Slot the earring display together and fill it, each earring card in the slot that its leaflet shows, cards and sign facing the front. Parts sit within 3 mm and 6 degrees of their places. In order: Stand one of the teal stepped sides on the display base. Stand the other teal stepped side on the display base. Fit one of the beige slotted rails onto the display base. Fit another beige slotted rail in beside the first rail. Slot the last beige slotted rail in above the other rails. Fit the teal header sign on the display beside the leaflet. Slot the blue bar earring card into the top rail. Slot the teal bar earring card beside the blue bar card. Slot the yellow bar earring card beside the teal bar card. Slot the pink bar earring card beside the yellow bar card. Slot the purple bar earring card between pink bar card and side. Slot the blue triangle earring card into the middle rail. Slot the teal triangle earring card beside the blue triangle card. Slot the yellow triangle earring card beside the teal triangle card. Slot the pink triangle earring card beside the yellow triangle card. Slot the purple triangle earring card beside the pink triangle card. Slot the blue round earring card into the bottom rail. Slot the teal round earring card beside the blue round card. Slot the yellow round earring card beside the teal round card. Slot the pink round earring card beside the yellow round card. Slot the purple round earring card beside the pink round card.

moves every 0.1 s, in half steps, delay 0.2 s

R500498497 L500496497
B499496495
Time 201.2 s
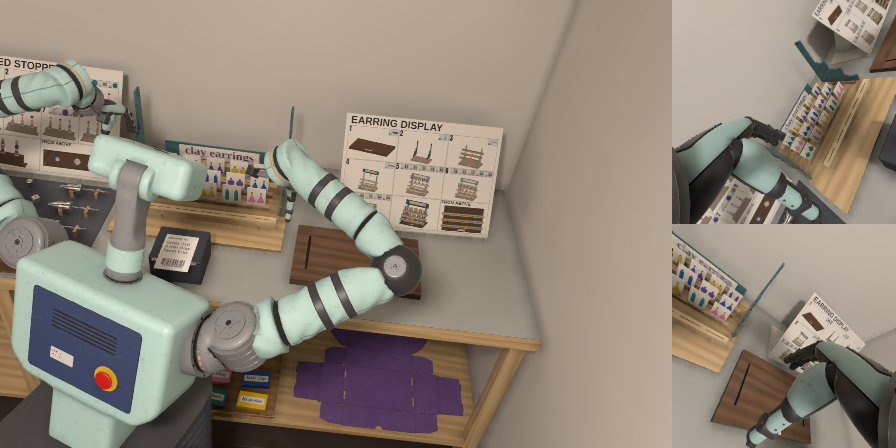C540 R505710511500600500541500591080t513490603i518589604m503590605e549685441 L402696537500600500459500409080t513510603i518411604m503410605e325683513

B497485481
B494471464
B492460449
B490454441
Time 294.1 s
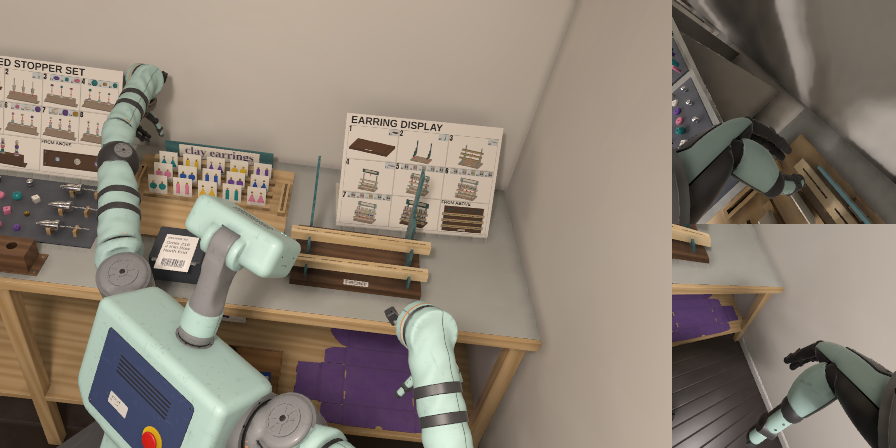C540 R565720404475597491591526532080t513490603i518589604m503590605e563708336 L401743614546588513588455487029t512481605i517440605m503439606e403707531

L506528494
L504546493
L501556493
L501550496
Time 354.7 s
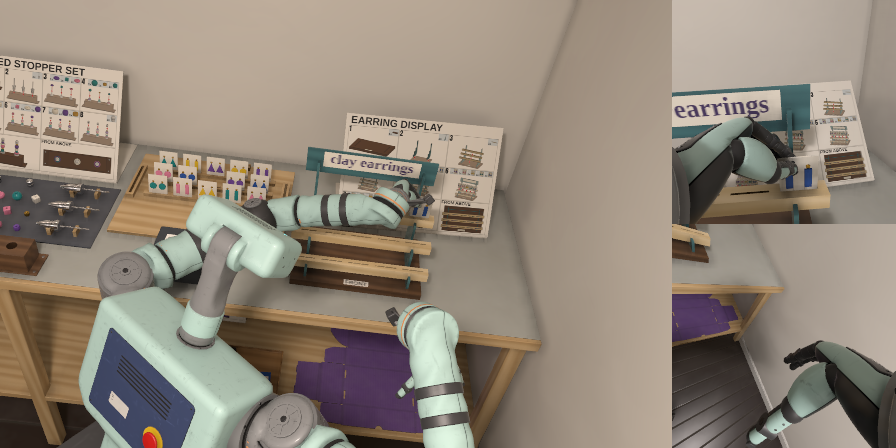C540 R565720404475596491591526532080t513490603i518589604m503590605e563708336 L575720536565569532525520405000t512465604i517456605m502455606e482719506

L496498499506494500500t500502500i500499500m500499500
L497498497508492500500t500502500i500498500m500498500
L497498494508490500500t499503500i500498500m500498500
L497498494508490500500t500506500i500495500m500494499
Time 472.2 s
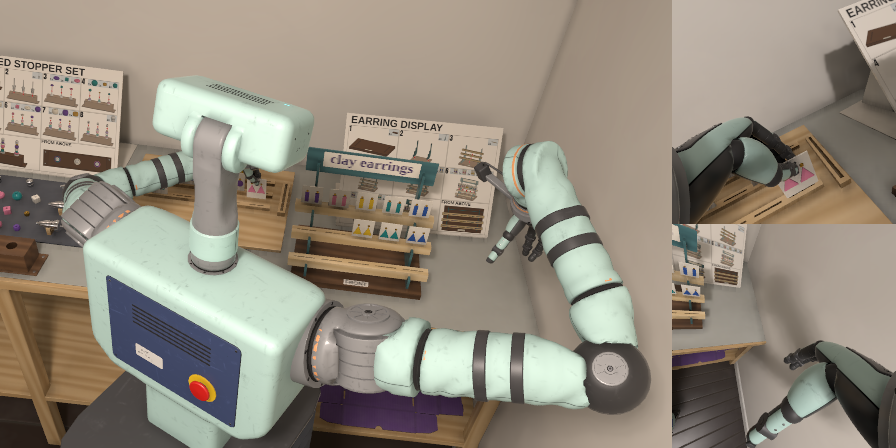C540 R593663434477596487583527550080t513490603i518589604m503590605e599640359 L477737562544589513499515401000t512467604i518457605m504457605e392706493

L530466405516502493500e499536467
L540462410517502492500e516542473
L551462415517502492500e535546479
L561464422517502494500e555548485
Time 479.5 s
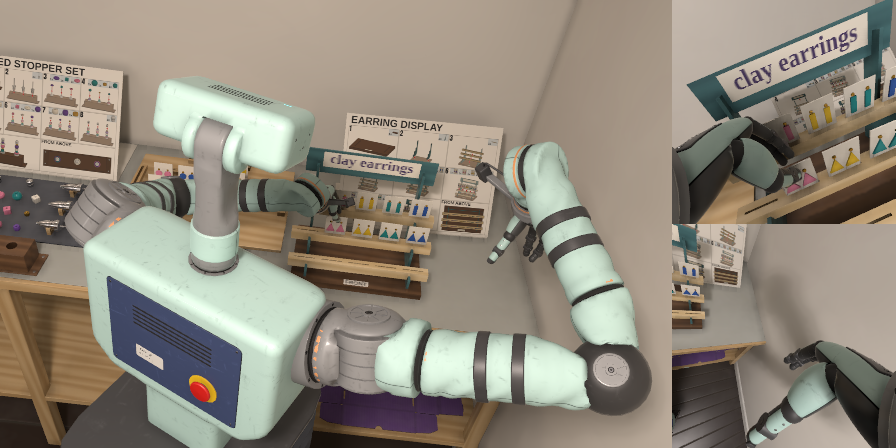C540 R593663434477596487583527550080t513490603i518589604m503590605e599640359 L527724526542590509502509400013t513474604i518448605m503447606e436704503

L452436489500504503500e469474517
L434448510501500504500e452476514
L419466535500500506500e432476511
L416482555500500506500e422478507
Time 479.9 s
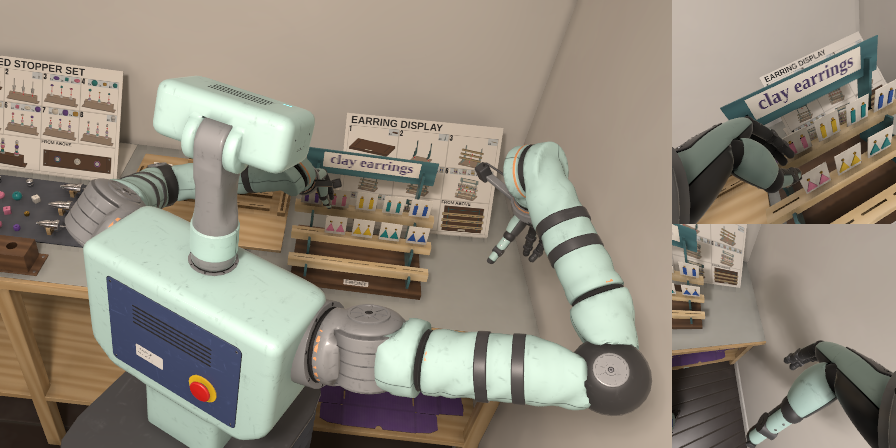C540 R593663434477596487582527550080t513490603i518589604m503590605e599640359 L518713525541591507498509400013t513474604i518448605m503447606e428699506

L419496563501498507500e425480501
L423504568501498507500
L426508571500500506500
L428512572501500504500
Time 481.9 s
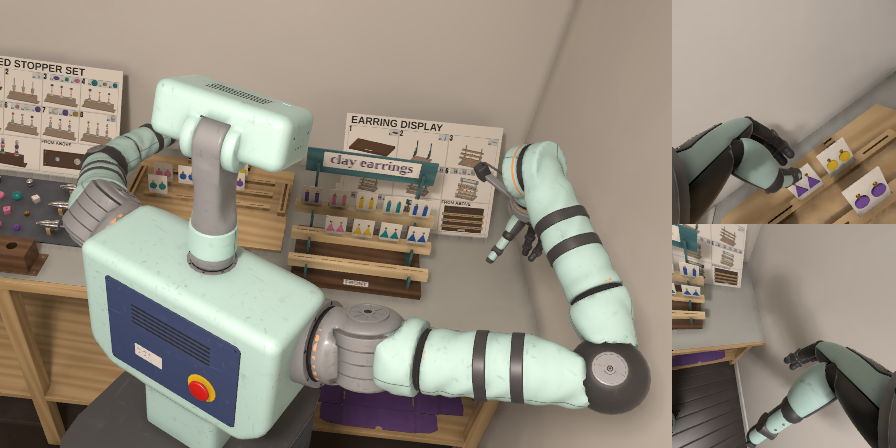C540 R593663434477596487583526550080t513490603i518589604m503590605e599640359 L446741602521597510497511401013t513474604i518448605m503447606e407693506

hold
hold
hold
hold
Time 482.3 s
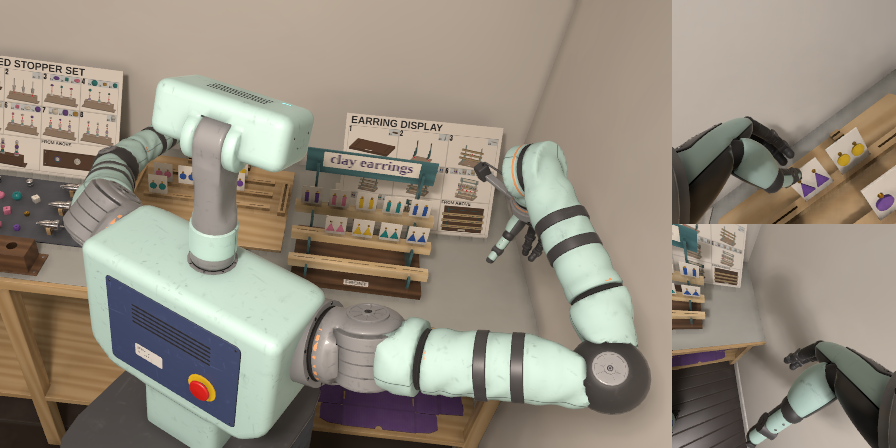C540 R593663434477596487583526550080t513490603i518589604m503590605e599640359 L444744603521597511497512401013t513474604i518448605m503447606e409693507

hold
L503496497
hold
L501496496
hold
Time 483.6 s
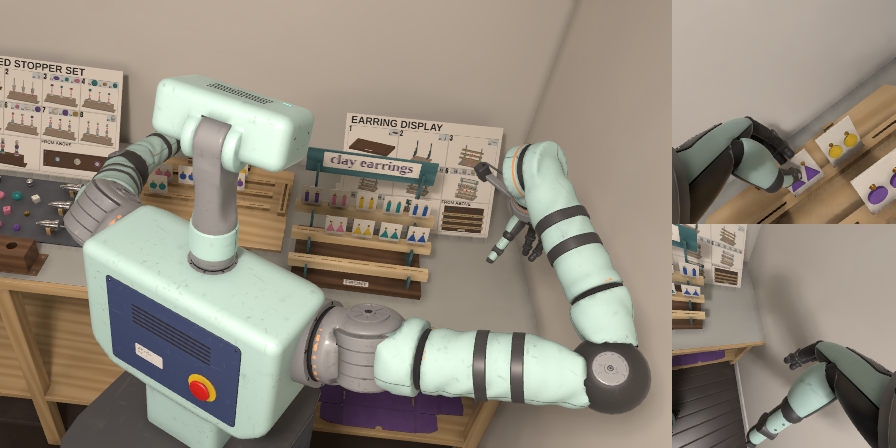C540 R593663434477596487583526550080t513490603i518589604m503590605e599640359 L445751604521597510496511401013t513474604i518448605m503447606e414695507

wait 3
Lt500495500i500504500m500506499
hold
Li500504500m500506499
Lt500496500i500505500m500505500
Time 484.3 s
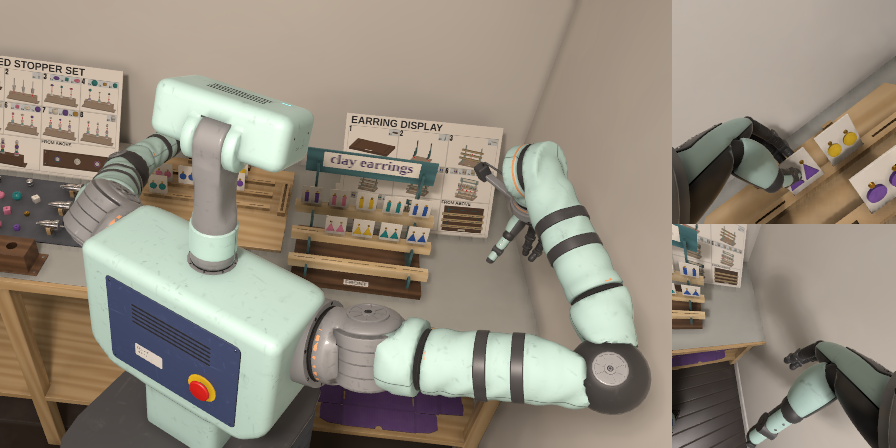C540 R593663434477596487583526550080t513490603i518589604m503590605e599640359 L445752603521597510496511401009t513472604i518450605m503450605e414695507

Lt500496500m500504500
Lt500496500i500505500m500504500
L499490496t500499500i500502500m500501500
L497480497t500496498i500503499m500501499
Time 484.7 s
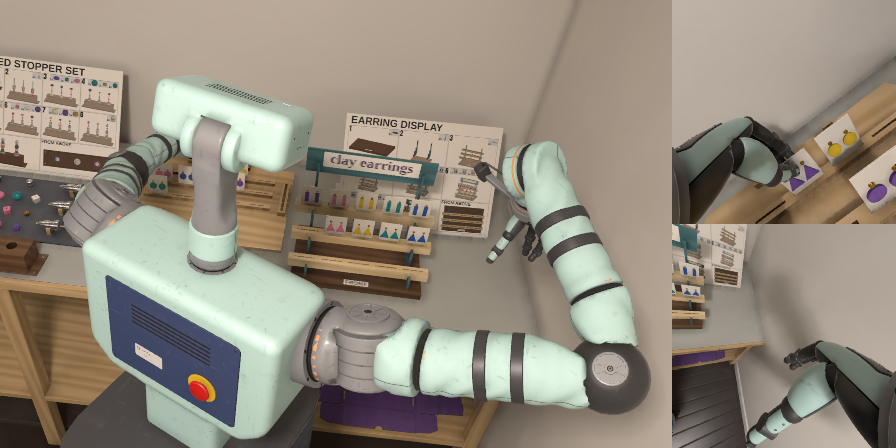C540 R593663434477596487583526550080t513490603i518589604m503590605e599640359 L445752603521597510496511401000t513467605i518455605m503455605e414695507

L499470499t501491496i500505497m501502498
L500460497t501489496i499505497m501503498
L500456497
L500460497i499505498m500504499
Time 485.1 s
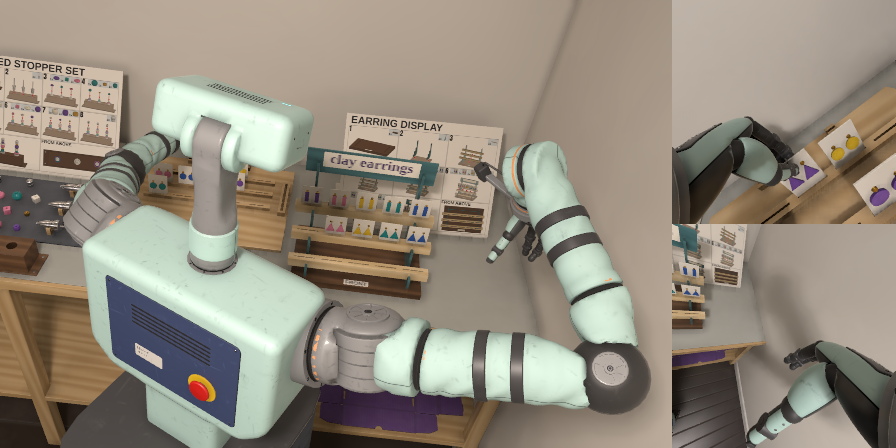C540 R593663434477596487583526550080t513490603i518589604m503590605e599640359 L445747603521597510496511401000t513466604i518456605m504456605e411694507

L500470497i500506498m500504498
hold
hold
hold
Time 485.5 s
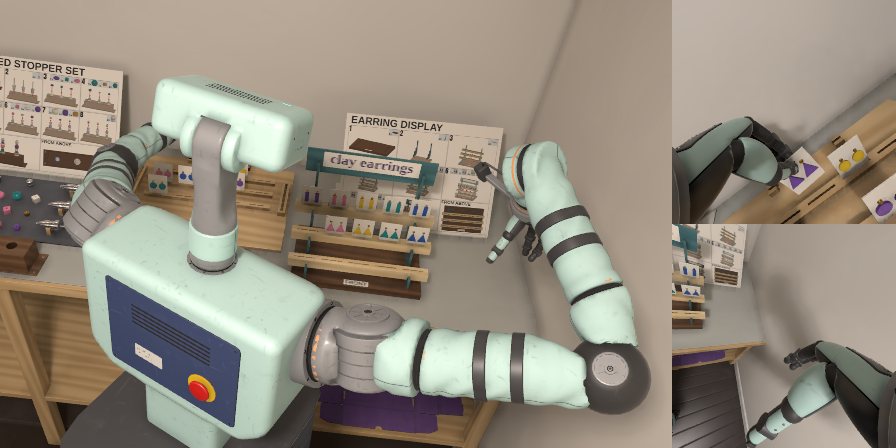C540 R593663434477596487583526550080t513490603i518589604m503590605e599640359 L445740603521597510496511401000t513466604i518456605m504456605e409692507

L507480484
L518462468e460488491
L531454443507500501500
L543454424511500503500
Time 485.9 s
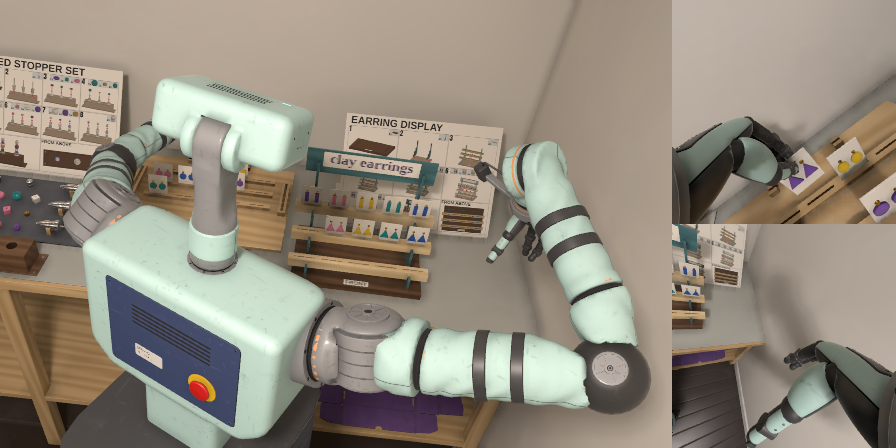C540 R593663434477596486583527550080t513490603i518589604m503590605e599640359 L446738602521597510497511401000t513466604i518456605m504456605e404691506

L548458415511502503500
L550464414511502503500
L551470412511502503500
L553474411513502504500
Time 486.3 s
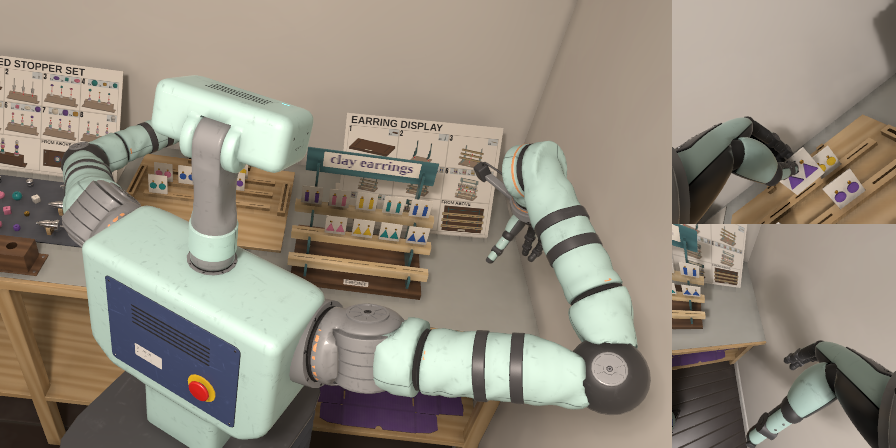C540 R593663434477596487583526550080t513490603i518589604m503590605e599640359 L457728584518596520496521402000t513466604i518456605m504456605e393691501

L554476410513500504500
L554476410511500503500
L554480410513502504500
L555482411513502504500
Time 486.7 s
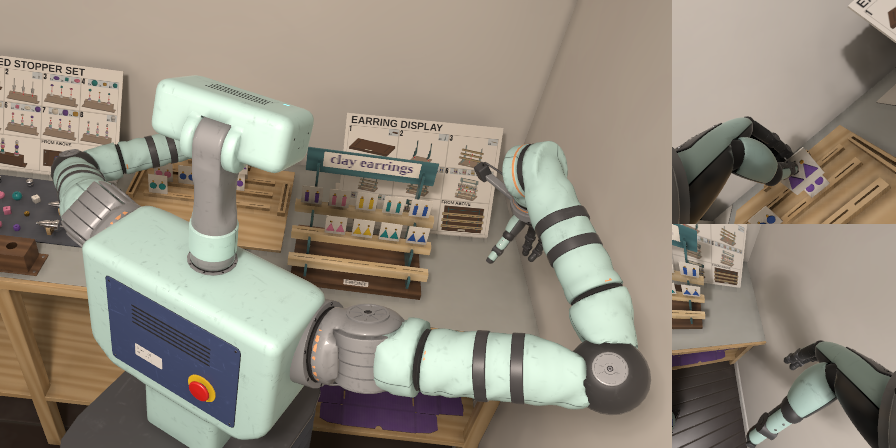C540 R593663434477596486583527550080t513490603i518589604m503590605e599640359 L467724567516595528495529405000t513466604i518456605m504456605e392695499

L557484412513500504500e542538500
L558486411513500504500e554542500
L558488411513502504500
L560490412513502504500
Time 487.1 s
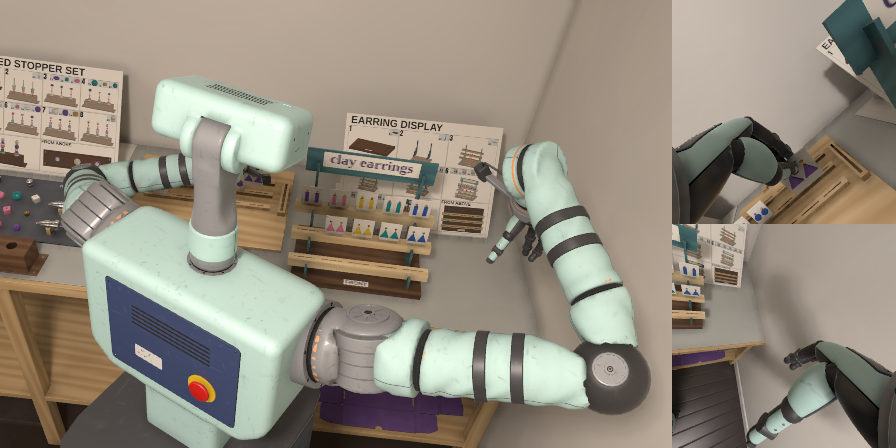C540 R593663434477596487583526550080t513490603i518589604m503590605e599640359 L481720546513591539493540409000t513466604i518456605m504456605e401704499

L562494415513500504500e583556482
L564498417513500504500e588552478
L567504420514502506500e589546470
L568510429513502504500e585538469
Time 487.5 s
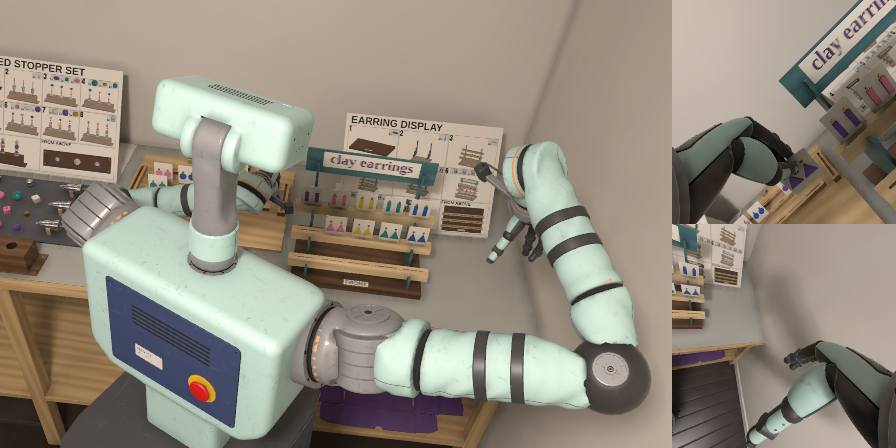C540 R593663434477596487583526550080t513490603i518589604m503590605e599640359 L493719530510588547491548412000t513466604i518456605m504456605e418716495

L565518452508500503500e571520478
L558528476506500503500e554504489
L538530501e527492504
L520524517
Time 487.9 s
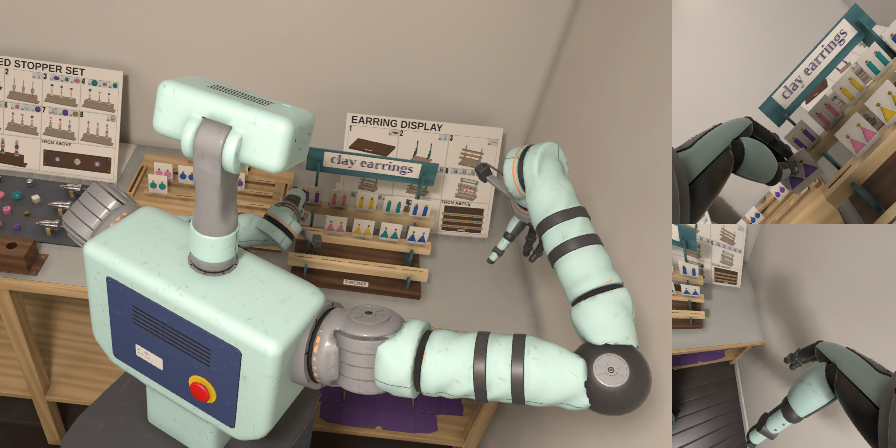C540 R593663434477596487583526550080t513490603i518589604m503590605e599640359 L508722517507584554489554417000t513466604i518456605m504456605e434721489

L504512516
hold
L497498500
hold
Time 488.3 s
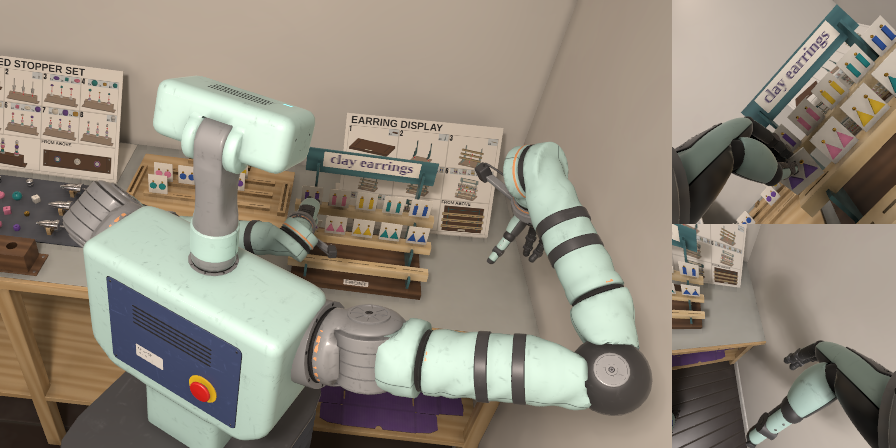C540 R593663434477596487583526550080t513490603i518589604m503590605e599640359 L513727520507584554489555417000t513466604i518456605m504456605e435720491

hold
L499502501
L499504504500500497500
L497504503
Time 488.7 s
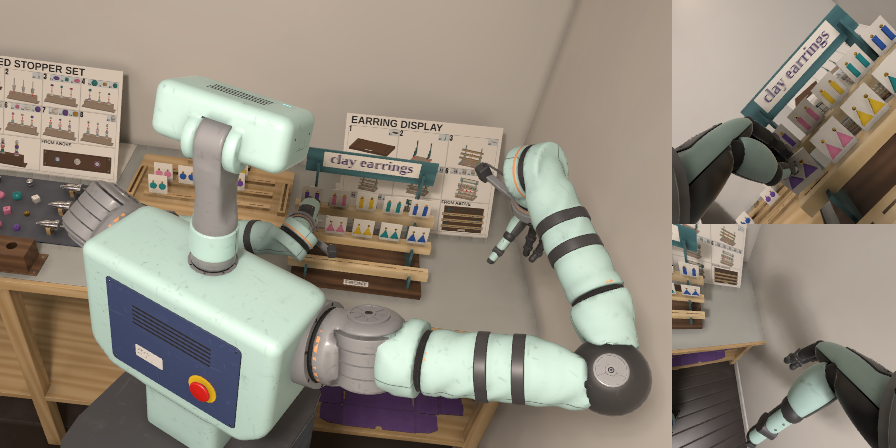C540 R593663434477596487583526550080t513490603i518589604m503590605e599640359 L513727520507584554489555417000t513466604i518456605m504456605e435720491

L496502501
L497502503
L497502503
L497502503
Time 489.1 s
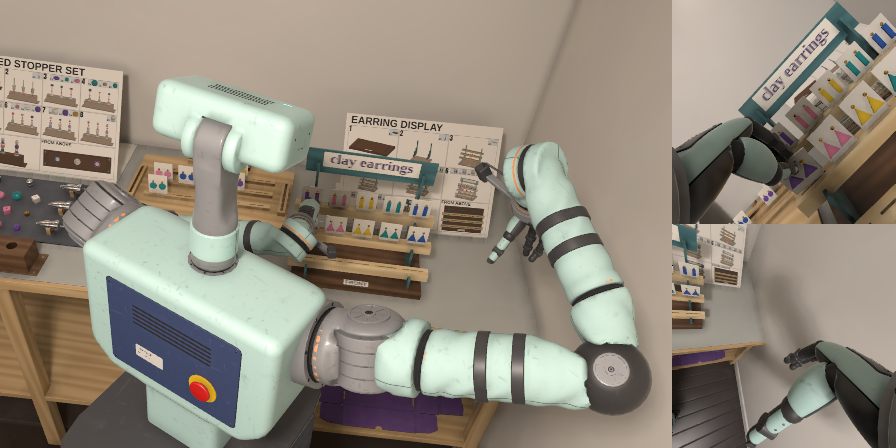C540 R593663434477596487583526550080t513490603i518589604m503590605e599640359 L513728521508584554489555417000t513466604i518456605m504456605e434719491

L499502504497500500500
L500496511483500500500
L499492518467500501500
L499490521463500503500e511490509
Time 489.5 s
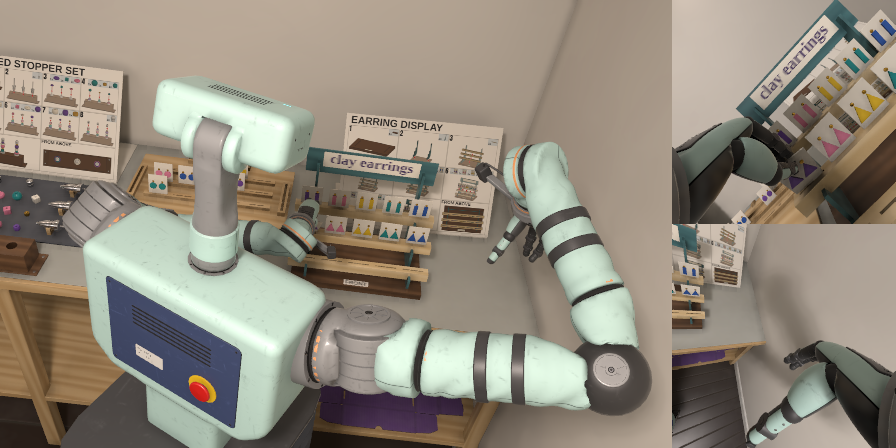C540 R593663434477596487583526550080t513490603i518589604m503590605e599640359 L513729522508585552489553416000t513466604i518456605m504456605e435719492

L501492521463500503500e516488510
L503494520465500501500e517490506
L501496518467500499500e511490506
L496498513479500490500
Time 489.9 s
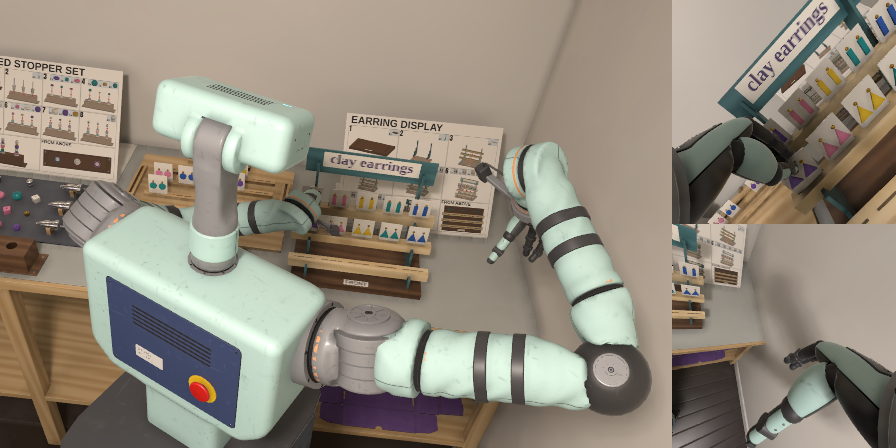C540 R593663434477596487583526550080t513490603i518589604m503590605e599640359 L514729526506597523489524404000t513466604i518456605m504456605e438717493

L489500506490500482500
L483504503494492480500
L483506503496482482500t502491497m500503499
L490506501497476489500
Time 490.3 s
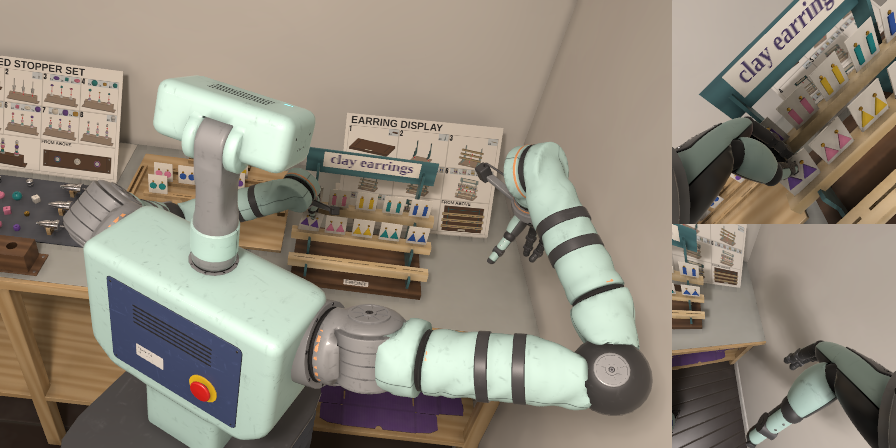C540 R593663434477596487583527550080t513490603i518589604m503590605e599640359 L513729528515598513491514401000t513466604i518456605m504456605e434717493

L496504499497476497500
L497502500497484500500
hold
hold
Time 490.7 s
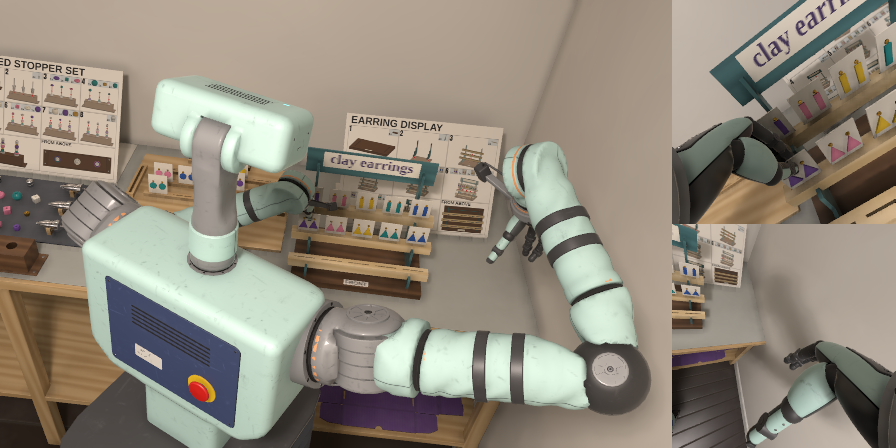C540 R593663434477596487583527550080t513490603i518589604m503590605e599640359 L512731528519597513509511401000t513466604i518457605m504455605e437721489

hold
hold
hold
Lt502492497i500504498
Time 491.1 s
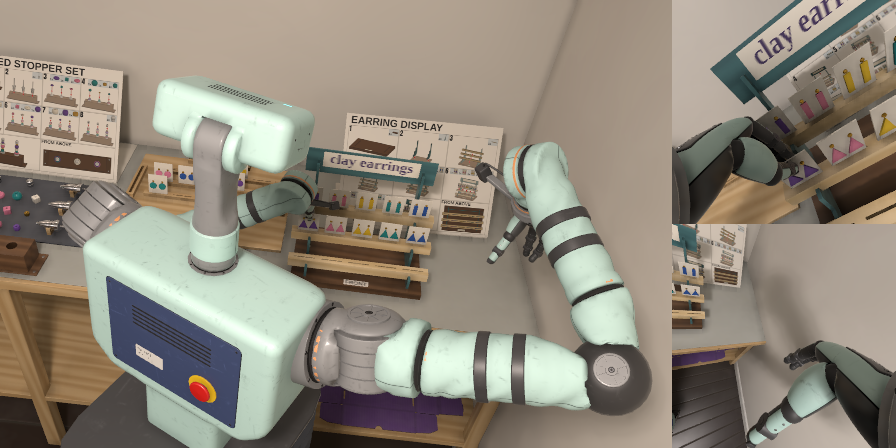C540 R593663434477596487583526550080t513490603i518589604m503590605e599640359 L512731528519597513509511401000t513466604i518457605m504455605e437721489

Lt501496499i500502499m500502499
Lt500501500i500499500m500499500
Lt500501500
Lt500502500i500498500m500498500
Lt500502500i500498500m500498500
Lt500504500i500496500m500496500
Lt500505500i500494500m500494500
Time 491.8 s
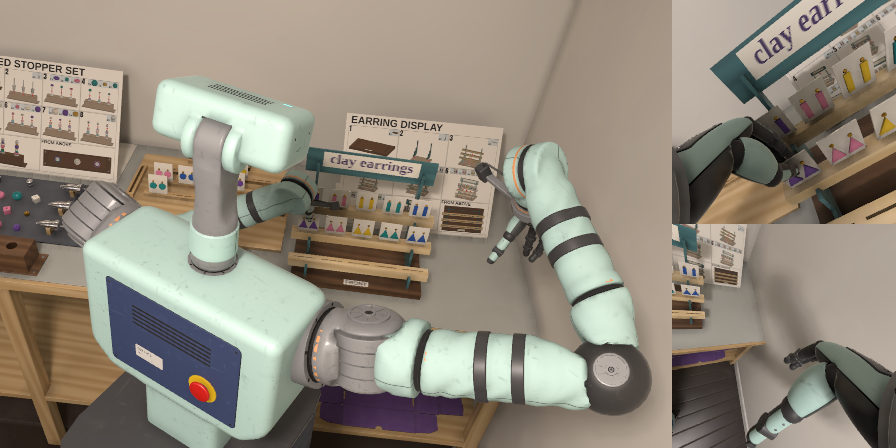C540 R593663434477596487583526550080t513490603i518589604m503590605e599640359 L512731528519597513509511401001t513468604i518455605m504453606e437721489

hold
Li500496501
hold
Lt500501500
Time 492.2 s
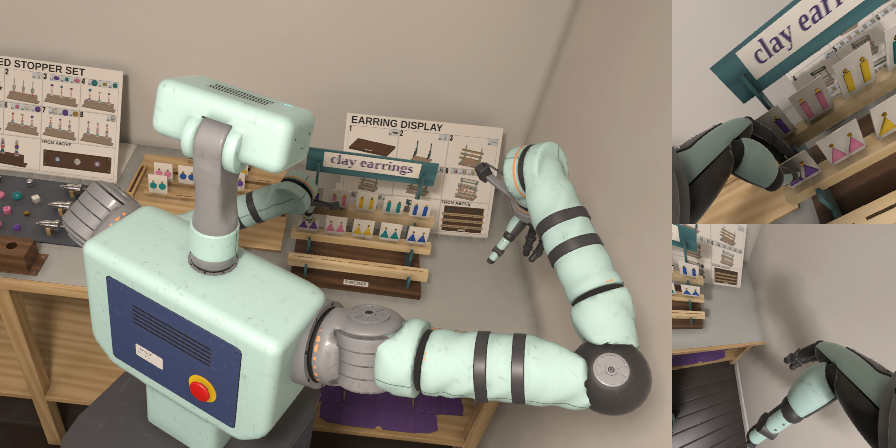C540 R593663434477596487583526550080t513490603i518589604m503590605e599640359 L512731528519597513509511401012t513473604i518449605m504448606e437721489

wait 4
L494498500
hold
hold
L497480500499508499500
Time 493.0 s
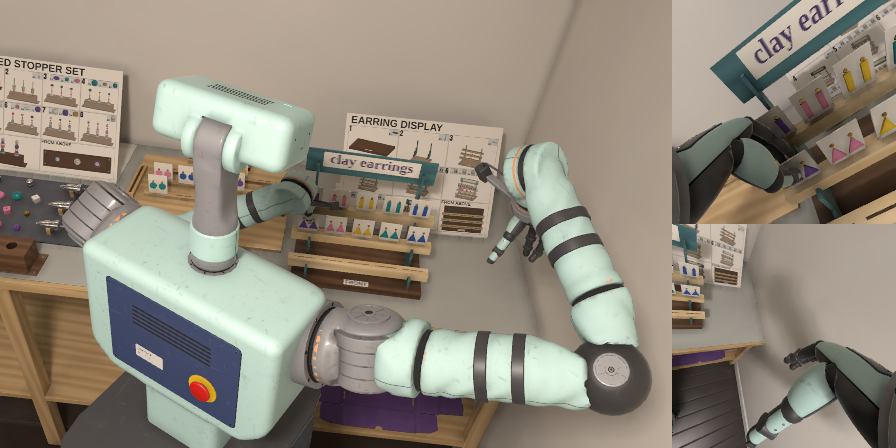C540 R593663434477596487583526550080t513490603i518589604m503590605e599640359 L511731529519597513509511401014t513474604i518447606m504447606e437721489

L497464497497516500500e491484520
L490460496497518500500
L480464497496514499500
L458476508497508497500
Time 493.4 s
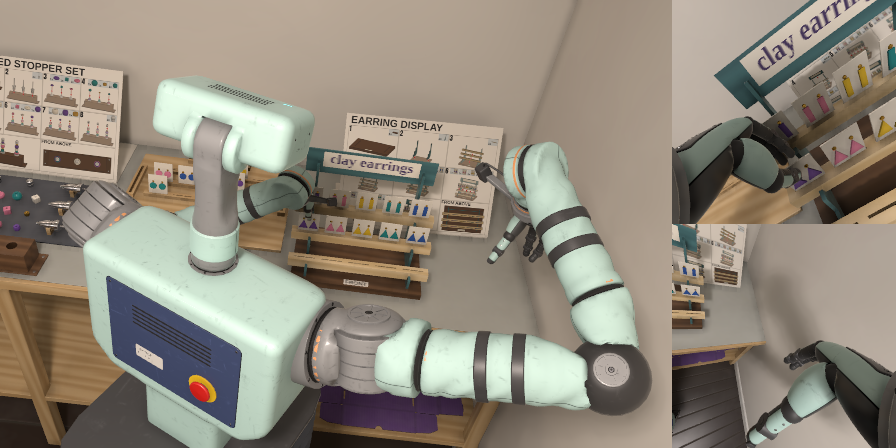C540 R593663434477596487583527550080t513490603i518589604m503590605e599640359 L511727528520597510502510401014t513474604i518447606m504447606e435719492

L436492521500502497500
L419502538501500496500
L411508549500500494500e404484505
L409510556499500493500
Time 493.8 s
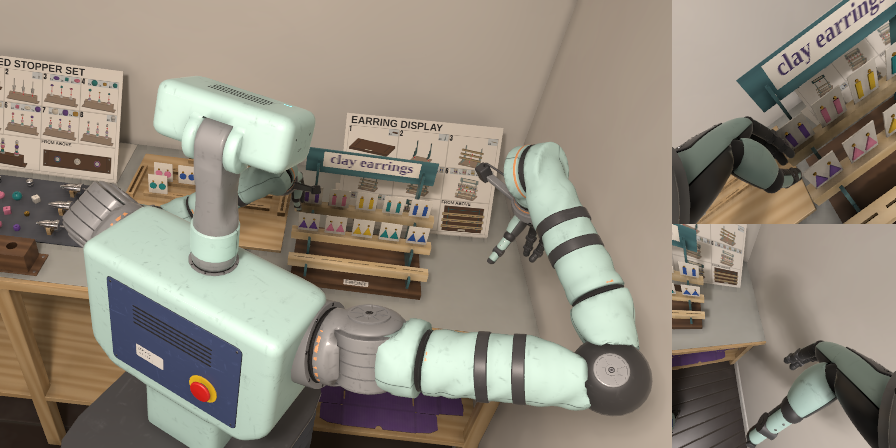C540 R593663434477596487582527550080t513490603i518589604m503590605e599640359 L501723531523597508497509400014t513474604i518447606m504447606e422719493

L411512561500500492500
L415514562501500493500
L415516562501500493500
L415518562501498493500
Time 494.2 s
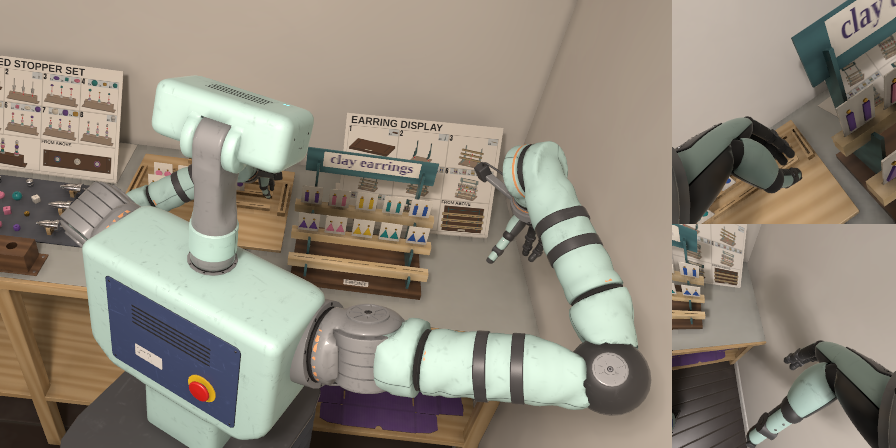C540 R593663434477596487583526550080t513490603i518589604m503590605e599640359 L482726544528596508497509400014t513474604i518447606m504447606e402714491

L415518565501498493500
L416520566500500492500
L418520565500500492500
L418520565501498493500
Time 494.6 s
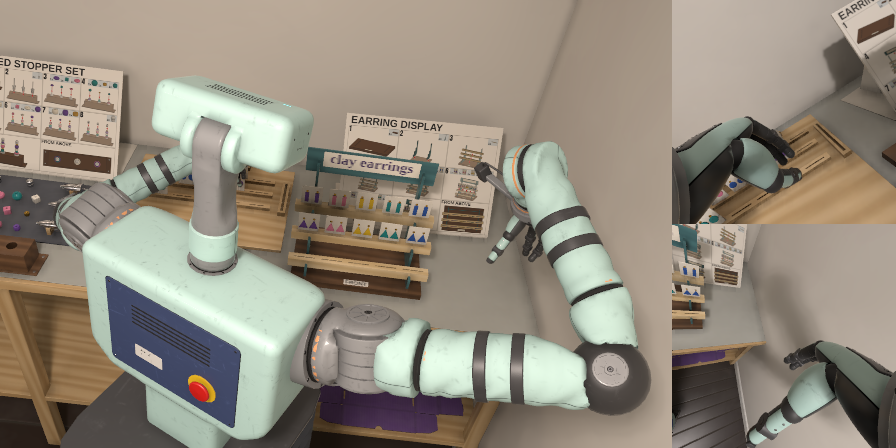C540 R593663434477596487583526550080t513490603i518589604m503590605e599640359 L463731559533594508498509400014t513474604i518447606m504447606e389710487

L418522565501498493500
L421524565501500493500
L421524565501500493500
L421526565
